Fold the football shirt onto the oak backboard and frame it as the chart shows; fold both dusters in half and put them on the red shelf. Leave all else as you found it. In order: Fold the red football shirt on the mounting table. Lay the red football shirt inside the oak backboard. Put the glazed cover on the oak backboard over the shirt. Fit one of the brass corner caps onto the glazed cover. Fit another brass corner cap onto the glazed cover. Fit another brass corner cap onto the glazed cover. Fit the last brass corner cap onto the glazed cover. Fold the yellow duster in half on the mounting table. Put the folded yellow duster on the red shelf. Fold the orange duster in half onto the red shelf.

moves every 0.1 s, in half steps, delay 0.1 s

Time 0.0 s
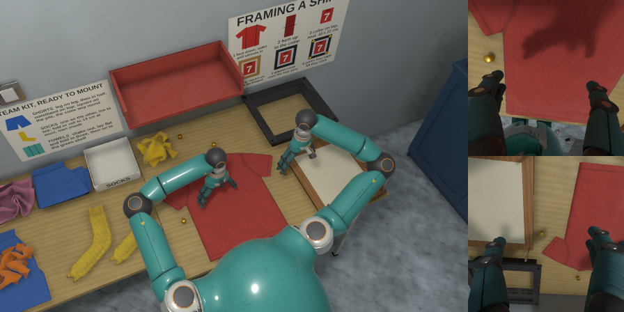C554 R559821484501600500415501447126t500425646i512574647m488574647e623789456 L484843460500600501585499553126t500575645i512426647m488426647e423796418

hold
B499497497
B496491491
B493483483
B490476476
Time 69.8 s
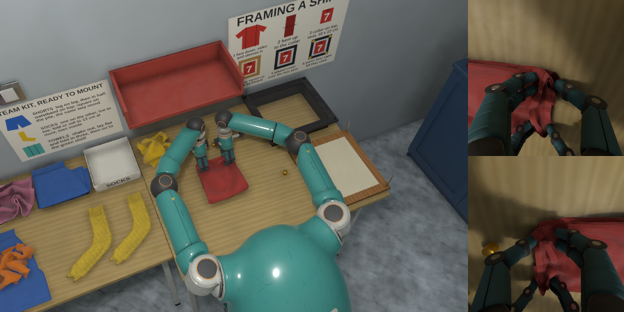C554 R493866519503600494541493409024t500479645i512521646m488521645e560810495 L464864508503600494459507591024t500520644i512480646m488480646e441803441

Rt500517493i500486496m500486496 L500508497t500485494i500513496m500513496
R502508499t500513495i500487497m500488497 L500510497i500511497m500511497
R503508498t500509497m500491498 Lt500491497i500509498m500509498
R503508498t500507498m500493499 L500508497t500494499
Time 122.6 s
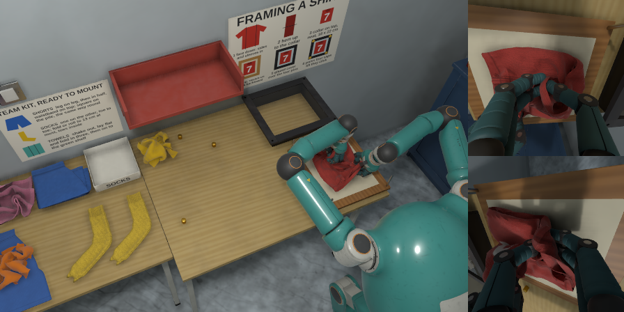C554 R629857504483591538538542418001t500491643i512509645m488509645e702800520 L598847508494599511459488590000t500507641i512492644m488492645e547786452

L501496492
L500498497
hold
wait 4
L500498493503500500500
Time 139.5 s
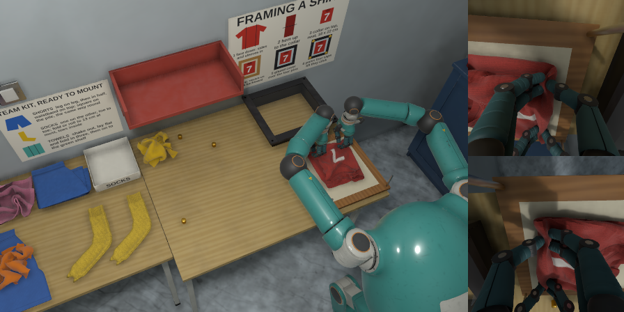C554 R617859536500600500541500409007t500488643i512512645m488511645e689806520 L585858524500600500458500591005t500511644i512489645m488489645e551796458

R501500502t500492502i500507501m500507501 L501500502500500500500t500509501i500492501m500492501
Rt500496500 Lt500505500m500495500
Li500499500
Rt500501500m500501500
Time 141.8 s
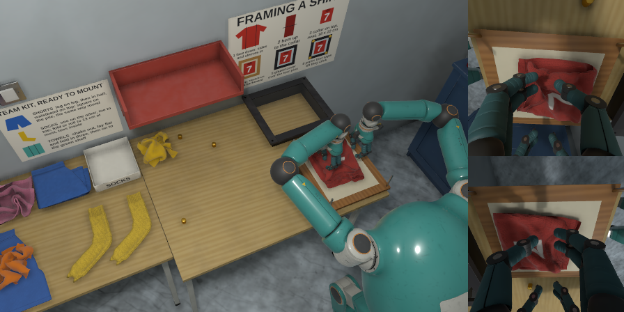C554 R627843513500600501541501409024t500479646i512520647m488520647e699797520 L594843498500600500459500591025t500521645i512480646m488480647e541785446

R512500469 L512500469
R508500474 L508500474500500500500
R505500484 L505500486
L502500496
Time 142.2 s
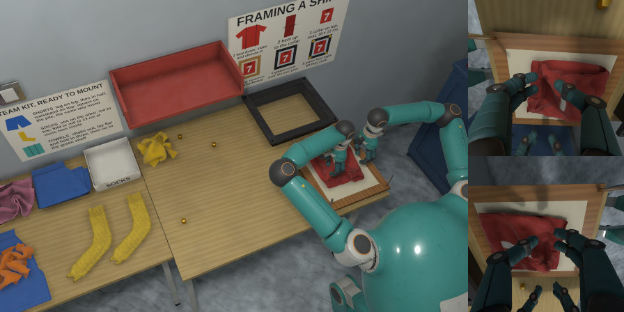C554 R629843506500600500541500409024t500479646i512520647m488520647e701796520 L596843491500600500459500591025t500521645i512480646m488480646e540783443

hold
hold
R494500509m500499500 L500502500500506500500
R489500516t500501500 L503504500500512500500
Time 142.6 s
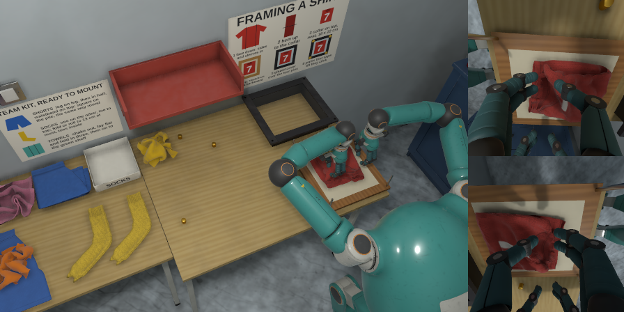C554 R630843505500600500541500409024t500479646i512520647m488520647e701796520 L597843491500600500459500591025t500521645i512480646m488480646e539783443

R486500518i500499500 L504504499500516500500
R486502521 L504506499500518500500
R482502523t500504499i500497499m500497499 L504506499500520500500t500497499i500503499m500502499
R480502527t500502500i500497500m500498500 L506508498500522500500t500501500i500499500m500499500
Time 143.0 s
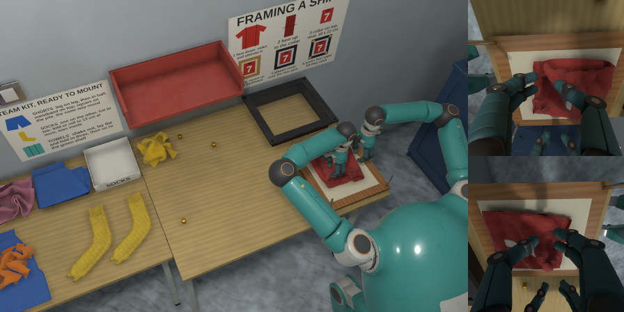C554 R627843509500600500541500409022t500480645i512520647m488519647e699796520 L597844490500600500469500595025t500521645i512480646m488480646e540783444

R477504530t500503499i500497499m500497499 L506510498499526498500t500498500i500502500m500502500
R474506532t500501500i500498500m500498500 L507510500499528498500t500500501i500500501m500500501
R469506536t500503500 L507512500500530500500t500498500i500502500m500501500
R466508538t500500501m500499501e469496496 L509514498500534500500t500501500i500499500m500499500
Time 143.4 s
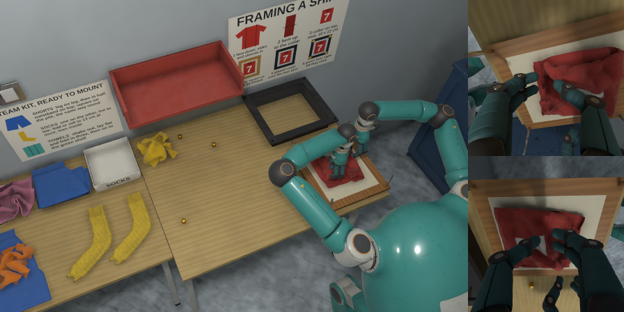C554 R622844516500600500541500409016t500483645i512517646m488517646e695798520 L599846490500600500488500599022t500520645i512481646m488481646e540785445

R456510538t500502500i500498500m500498500e458498494 L509514498500536500500t500500501i500499500m500500501
R446510535t500499500i500500501m500500501 L512514499500534500500t500501500i500499500m500500501
R440514533 L512514499500534500500
R440516530m500501500 L510516500500534500500i500501500m500501500
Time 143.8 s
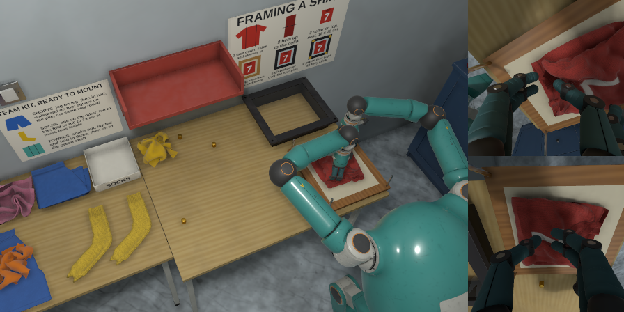C554 R613846524500600500541499409014t500484645i512515646m488515646e685798519 L601849490500600500514500599023t500520646i512480646m488480647e541788447

R451518522 L508516501500532500500e506504508
R465520514 L507516500500528500500
R480522507 L504518499500520500500
R492526503 L500522500499512498500
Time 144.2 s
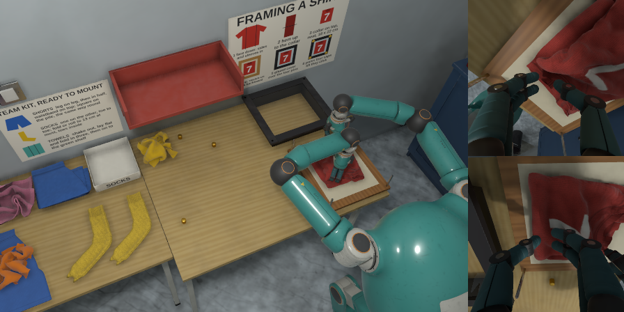C554 R603849529501600500541500409016t500483645i512516647m488516647e674800516 L603852490499600500535500594023t500521645i512481646m488481647e542789449

R498528501 L500522500499506498500
R500532500 L500522500
R499532498 L500522500
R500530500 L500520500
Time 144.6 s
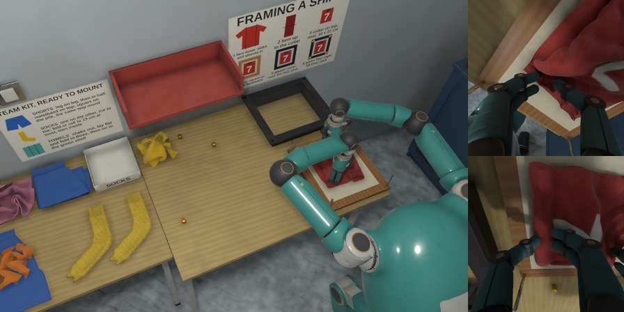C554 R601856530500600500541500409016t500483645i512516647m488516647e674804516 L603857490500600499543501590023t500521645i512481646m488481647e541792449

R500518500
L500502500
hold
Ri500500499 L500500500
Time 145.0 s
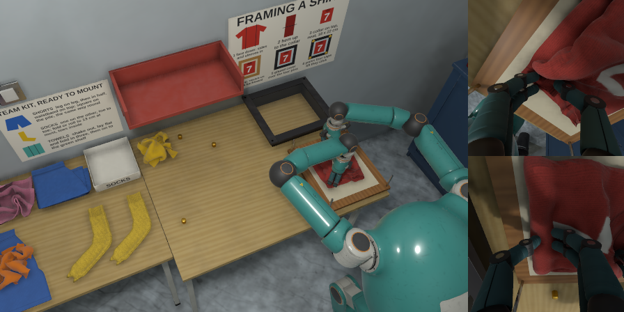C554 R601860530500600500541500409016t500483645i512516647m488516646e674806516 L603860490500600499543501590023t500521645i512481646m488481647e541794450

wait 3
R500502500
hold
R500504500
Rt500499501m500500501
R500504500
Ri500500501
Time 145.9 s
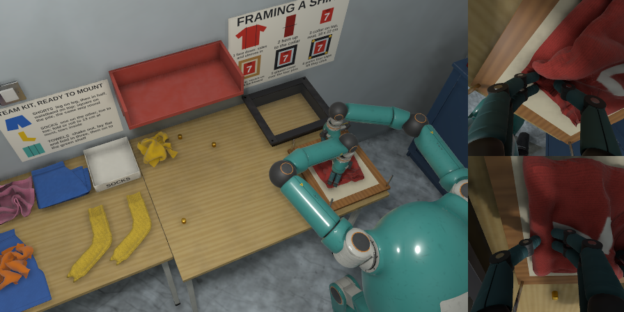C554 R601860530500600500541500409016t500483645i512516646m488516647e674806516 L603860490500600499543501590023t500521645i512481646m488481647e541794450

hold
R500504500t500501500
Rt500501499m500500499
hold
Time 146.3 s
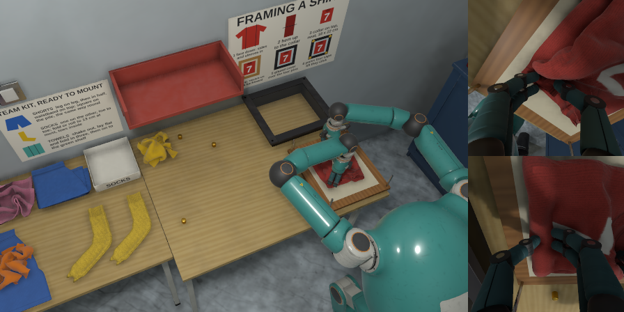C554 R601861530500600500541500409016t500483646i512516647m488516647e674807516 L603860490500600499543501590023t500521645i512481646m488481647e541794450

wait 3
Ri500501500
Rm500501501
hold
L500502500
hold
L500502500
hold
L500502500
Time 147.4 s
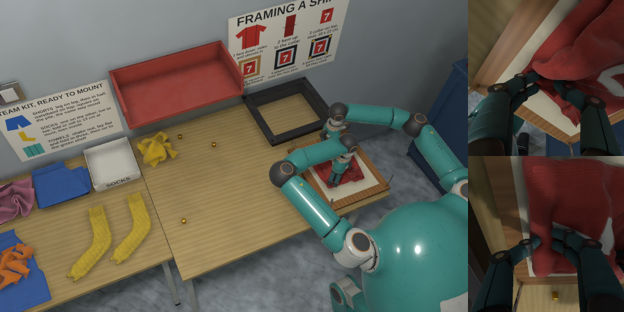C554 R601861530500600500541500409016t500483645i512516646m488516647e674807516 L603860490500600499543501590023t500521645i512481646m488481647e541794450

hold
Rt500499501 L500502500
hold
Ri500501501
hold
Lm500502499
Rt500501499 Lt500498500i500502500m500503499
L499500498t500494498i500505499m500506498
L498502497t500487496i500510497m500510497
L498502497t500482493i500514495m500515495
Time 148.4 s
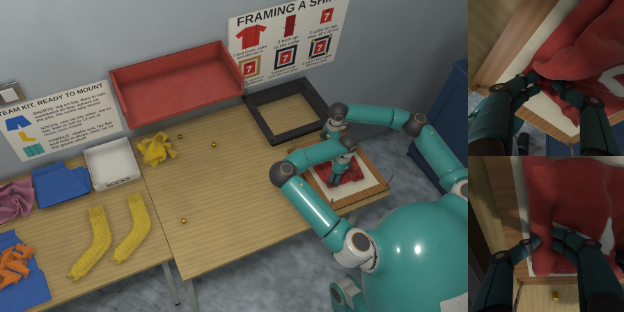C554 R601861530500600500541500409016t500483645i512516647m488516647e674807516 L603860490500600499543501590018t500519645i512483646m488484646e541794450

L498502497t500482492i500515494m500515494
L498500497t500488495i500511496m500511496
L498500497t500494498i500507498m500507498
Ri500501500 L499502496t500497500i500503500m500505500
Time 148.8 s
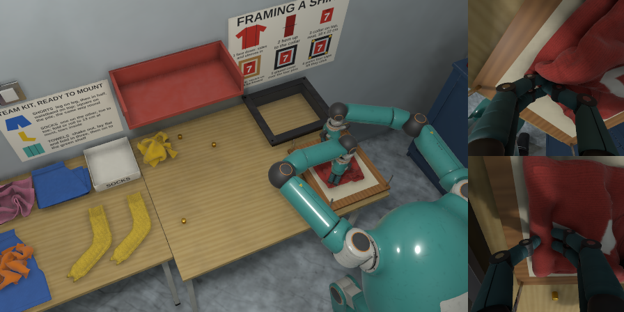C554 R601861530500600500541500409016t500483645i512516647m488516647e674807516 L602860489500600499543501590000t500502639i512497642m488497642e540794449

Lt500496499i500504500m500506499
L498502497
Lt500489494i500509496m500511495
L499502498t500487493i500511495m500512494
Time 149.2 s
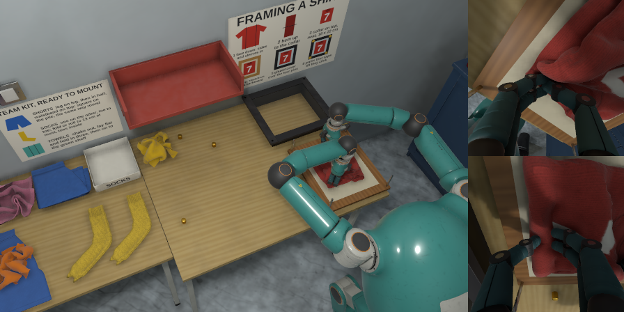C554 R601861530500600500541500409016t500483645i512516647m488516647e674807516 L602861488500600499543501590000t500503640i512498643m488497644e540794449

Lt500487493m500512494
Ri500502500 Lt500487493i500511495m500512494
L500502500
Lm500513494
hold
L500502500t500487493
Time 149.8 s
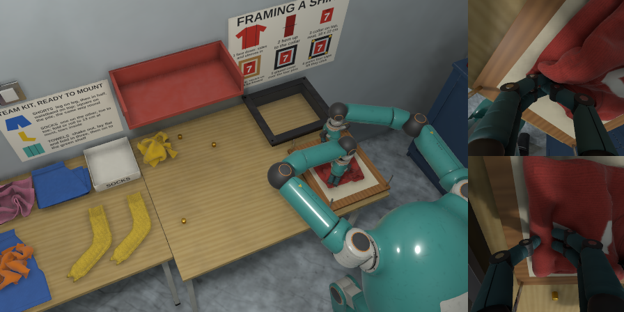C554 R601861530500600500541500409016t500483645i512517646m488516647e674807516 L602861488500600499543501590000t500500640i512499643m488499644e540795449

Li500511494
Ri500501500 Lm500513493
Ri500500501 Lt500487492i500512494
hold
hold
L500502500
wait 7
Rm500501500
hold
hold
Ri500501500 Lt500486492m500514493
hold
hold
L500498500i500512494
Rm500501501 L500492500
L500488497503500500500
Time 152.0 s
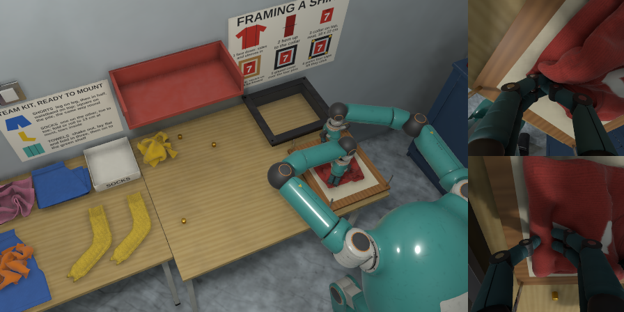C554 R601861530500600500541500409016t500483645i512516646m488516646e674807516 L602861488500600499543501590000t500500641i512500644m488499644e540795449

L502486496
L502484493503500500500
L506484491507500502500
L506488488508500504500
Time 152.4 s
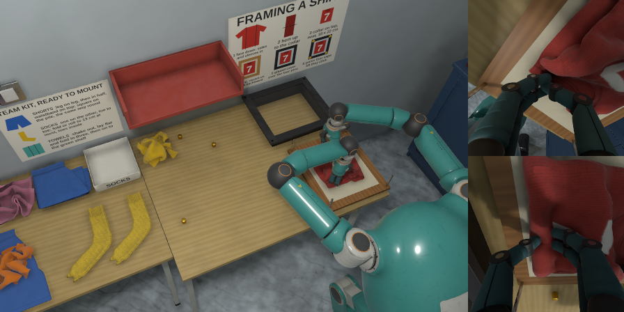C554 R601861530500600500541500409016t500483645i512516646m488516647e674807516 L602858487499600502543499590000t500500641i512500644m488499644e539793448

L506490488508500504500
Ri500501501 L502494493
Rm500501500
hold
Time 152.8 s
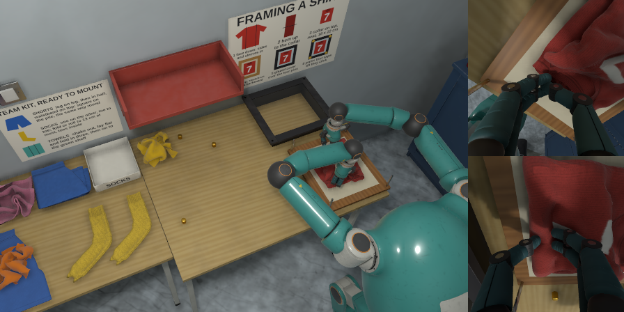C554 R601861530500600500541500409016t500483645i512516647m488516647e674807516 L603856485497600507543495590000t500500641i512500644m488499644e539791447

R500500500 L500500500500498500500
L500500503503492500500t500492496i500507497m500509496
L501500504503488500500t500499499i500502499m500504498
Ri500501500 L501500504504484499500t500504502i500497502m500499501
L501498504504480499500t500506502i500495502m500498501
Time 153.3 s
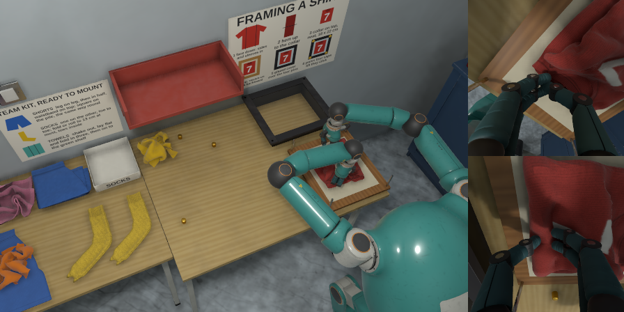C554 R601861530500600500541500409016t500483645i512516647m488516647e674807516 L603856485497600508538494592000t500501641i512499644m488499645e540791447

L499498506504476499500t500506502m500498501
L500500507507472500500
L502500509507470500500i500496501
L502500509507468500500
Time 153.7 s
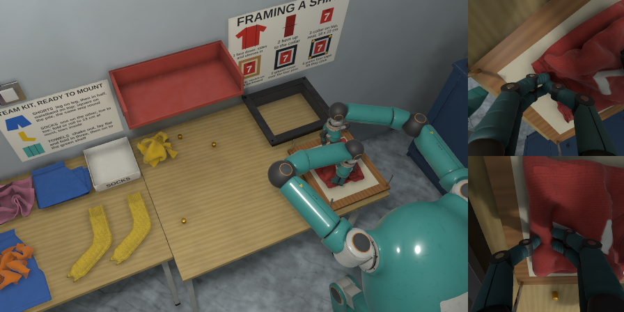C554 R601861530500600500541500409016t500483645i512516647m488516647e674807516 L604856487496599511521490597000t500503642i512498645m488497646e540790447

L500500510507466500500m500498501
L500502510509464498500t500503501
L501502512508466497500t500501500i500501500m500500499
L501504512508468497500t500490495i500509496m500508496e505496504
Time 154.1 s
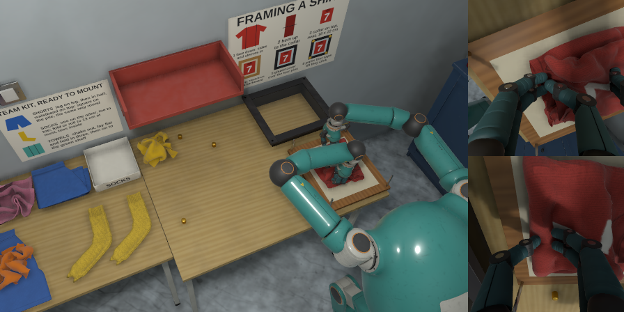C554 R601861530500600500541500409016t500483645i512516647m488516647e674807516 L604856489493599515495484599000t500507643i512494646m488496646e541790448

L500508510506470498500t500481490i500516492m500515492e505494504
Rm500500501 L499510508506474498500t500481489i500516492m500516492
L500510507503482498500t500489494i500509495m500510495
L500514503503488498500t500496498i500503498m500504498
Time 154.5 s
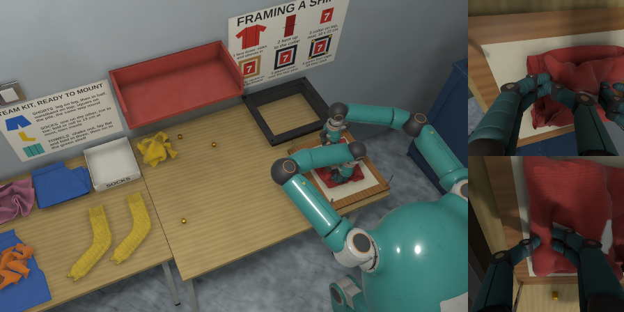C554 R601861530500600500541500409016t500483645i512516647m488516647e674807516 L604857491491598519473480594000t500502641i512498644m488499645e542789449

L500516500502494499500t500503501i500498501m500499501
L500516500t500505502i500497502m500497502
Rm500500499 L500510500t500498499i500502499m500503499
Lt500488494i500510495m500511494
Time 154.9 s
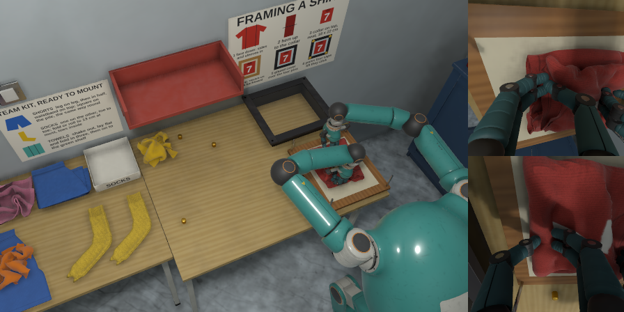C554 R601861530500600500541500409016t500483645i512516647m488516647e674807516 L604860491491598519468479592000t500505642i512496645m488497646e542791450

Lt500481489i500515492m500516491
Ri500501500m500501500
Ri500501500
Ri500501500
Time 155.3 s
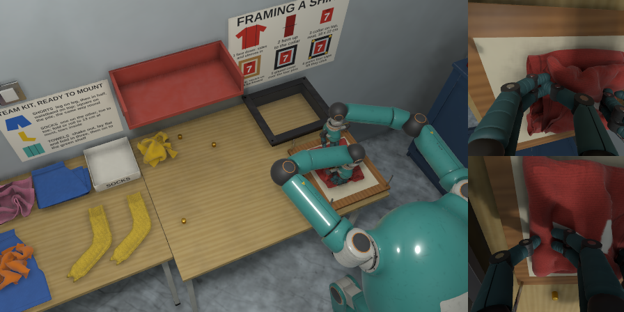C554 R601861530500600500541500409016t500483645i512516646m488516646e674807516 L604861491491598519468479592000t500501641i512499644m488499645e542791450

Ri500501500 Lt500484491i500514493
Ri500500501 Lm500515492
Ri500500501 L500502500
Li500514492
Rm500501501
hold
Ri500501500
hold
Ri500501499 L498502501
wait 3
L502502499
Ri500500501 L502502496
L502502493
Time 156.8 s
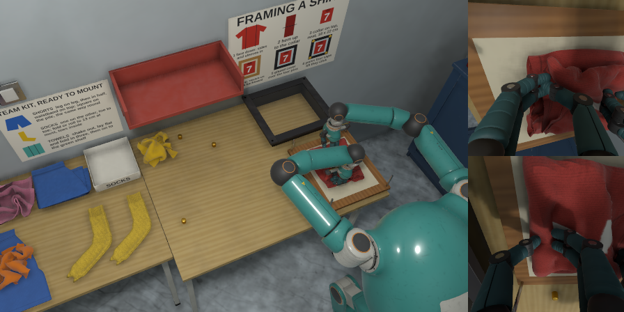C554 R601861530500600500541500409016t500483645i512516646m488516647e674807516 L604861491491598519468479592000t500501641i512499644m488499645e542791450

Rm500500499 L504502492
L504502492
L504502492
Rm500500501 L504502492
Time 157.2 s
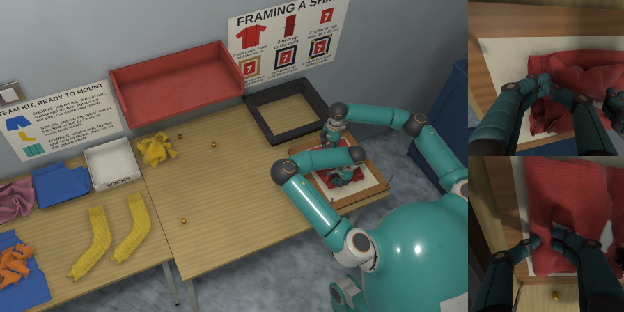C554 R601861530500600500541500409016t500483645i512516647m488516646e674807516 L604861490491598519468479592000t500501641i512499644m488500645e542791450

Rm500500501 L504504492
L504504492
L504502489
L504504489
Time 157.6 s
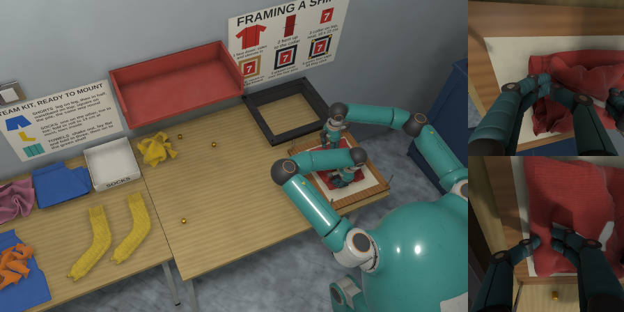C554 R601861530500600500541500409016t500483645i512516647m488516647e674807516 L605862488491598519468479592000t500501641i512499644m488500645e542791450

L504504492
L504504492
L504504489
L504504489
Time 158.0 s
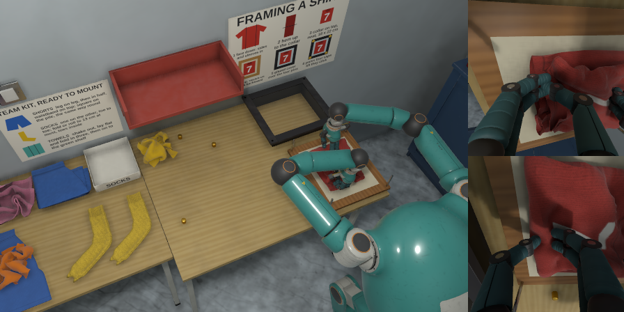C554 R601861530500600500541500409016t500483645i512516647m488516647e674807516 L606862486491598519468479592000t500501641i512500644m488500645e542791450

L503504490
L503504490
hold
hold
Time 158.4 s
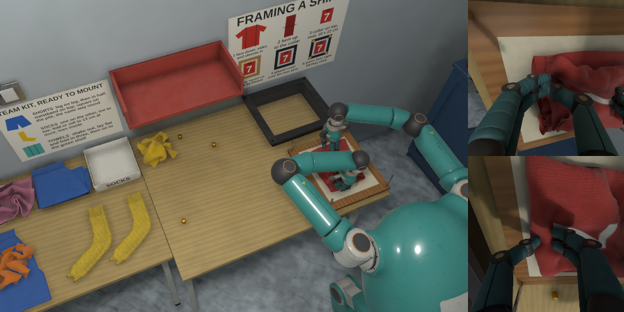C554 R601861530500600500541500409016t500483645i512516647m488516647e674807516 L607862485491598519468479592000t500501642i512500644m488500644e542791450

hold
hold
hold
hold
Rm500499499
hold
hold
hold
hold
hold
hold
Rm500500501
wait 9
L500494500
L502484499
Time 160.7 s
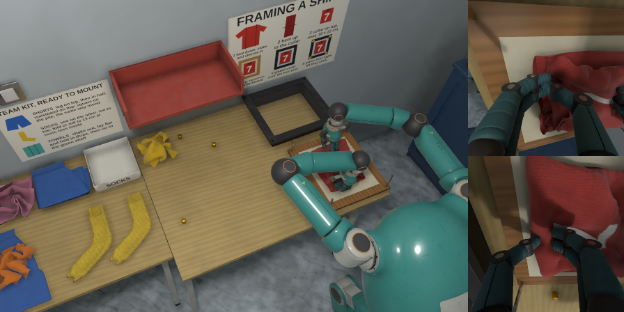C554 R601861530500600500541500409016t500483645i512516647m488516647e674807516 L607862484491598519468479592000t500501642i512500644m488500644e543791450

L501478502
L502478503
L506482505500498500500
L513486510
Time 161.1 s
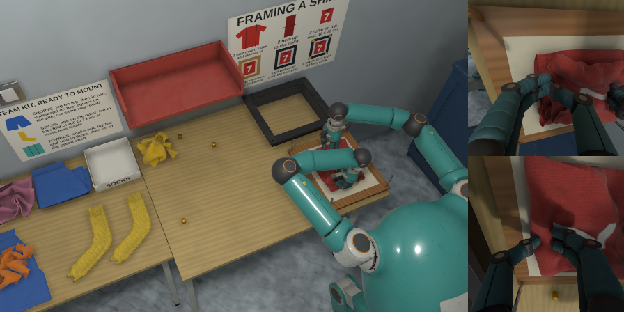C554 R601861530500600500541500409015t500483645i512516647m488516647e674807516 L607857485492598519467479592000t500501641i512499644m488500645e543789450

L520488520500496500500
L528488527
Rm500501500 L537490532500496497500
Rm500501499 L542494539500494497500t500486492i500512494m500512493
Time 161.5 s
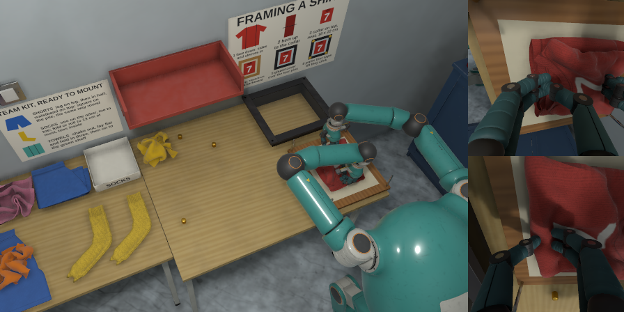C554 R601861530500600500541500409015t500483645i512516647m488516647e674807516 L612854489491598519465480592000t500501641i512499644m488500645e547788453

L542498539t500492496i500506497m500507496
L541500537500496500500t500498499i500502499m500502499e545494526
L539504535t500505502i500497501m500498501e544498525
L537508532502496499500i500497501m500498501
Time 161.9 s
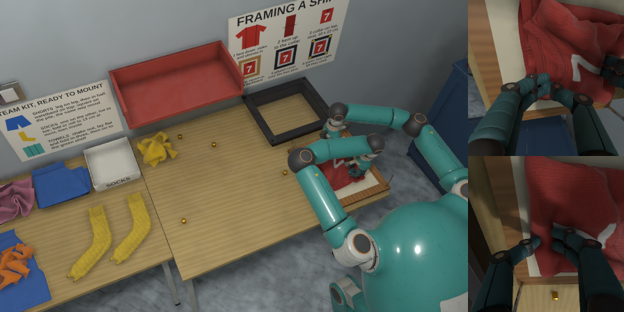C554 R601861530500600500541500409016t500483645i512516647m488516646e674807516 L621854497491598518462480590000t500502642i512498645m488498646e557788459

Rm500500501 L529510526t500504501
L519510518502498499500
L510512510m500499500
L502516503
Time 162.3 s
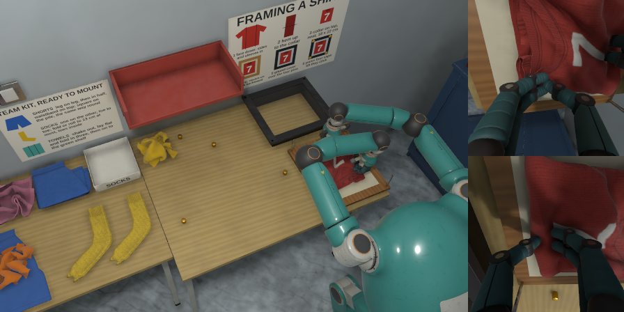C554 R601861530500600500541500409016t500483645i512516647m488516646e674807516 L627856503492598519460480589000t500505643i512496646m488497646e564789463

L500520500t500494497i500506497m500506497
L500522500t500485492i500513493m500513493
Lt500481489i500516491m500516491
L500504500i500515492
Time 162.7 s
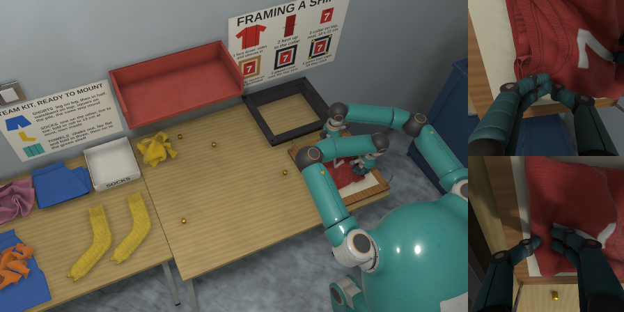C554 R601861530500600500541500409016t500483645i512516647m488516647e674807516 L627860503492598519460480589000t500502641i512498645m488499645e564792464

Lt500484491m500515492
hold
Ri500500499 L500500500
hold
R500502500
hold
R500504500
Ri500500501
hold
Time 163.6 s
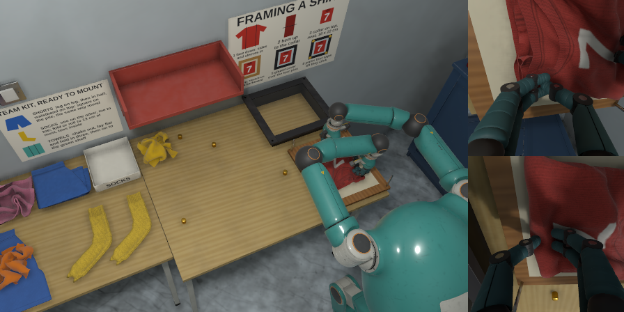C554 R601861530500600500541500409015t500483645i512516646m488516647e674807516 L627860503492598519460479589000t500500641i512498644m488499645e564792464

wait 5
Ri500501501m500501501
L500502500
hold
hold
Rm500501500
hold
hold
hold
L502502499
L504502495
L505502494
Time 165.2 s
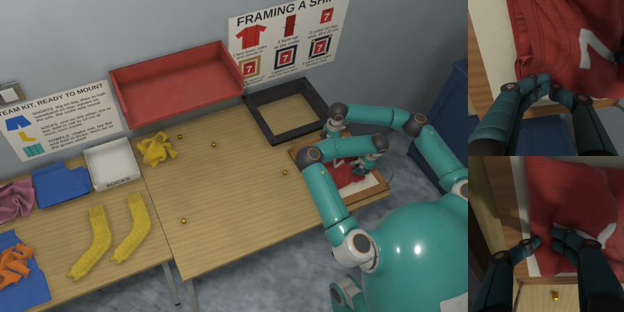C554 R601861530500600500541500409016t500483645i512516647m488516647e674807516 L628860502492598519460479589000t500500641i512499644m488499645e564792464

Ri500501500 L507502492
L506502491i500514493
L504502492
L505502494
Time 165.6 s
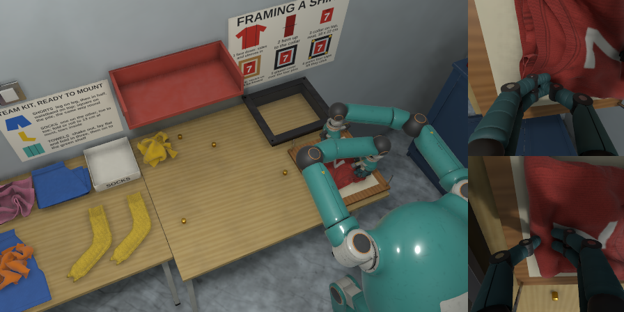C554 R601861530500600500541500409016t500483645i512516647m488516647e674807516 L629861501492598519460479589000t500500641i512499644m488500645e565792464

L505502494t500484491
L504502492
L504502492
L505502494i500514492
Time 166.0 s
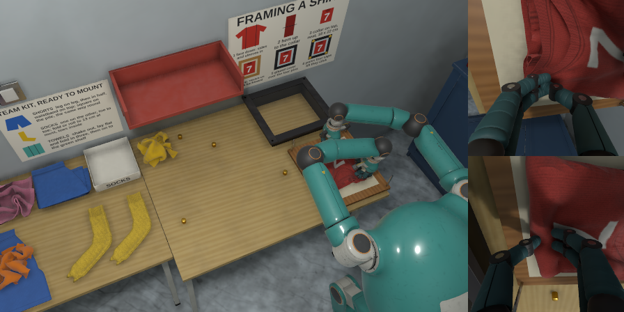C554 R601861530500600500541500409016t500483645i512516647m488516647e674807516 L630861499492598519460479589000t500500642i512499644m488499645e565792465

L505502494t500484490m500515491
L506502491
L504502492
L504502495
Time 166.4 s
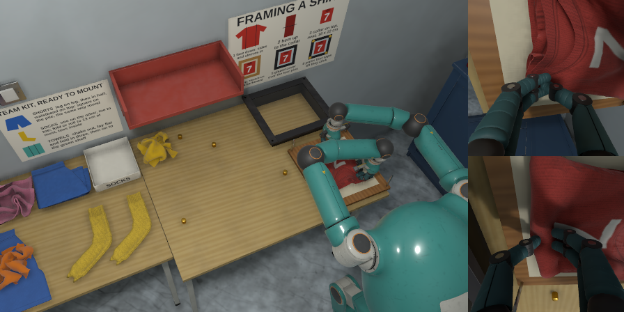C554 R601861530500600500541500409016t500483645i512516647m488516647e674807516 L631861497492598519460479589000t500500642i512499644m488499645e566792465

Ri500499500 L502502499
hold
Lm500515492
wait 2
R500492500 L500492500
R500482500m500501500 L500482500
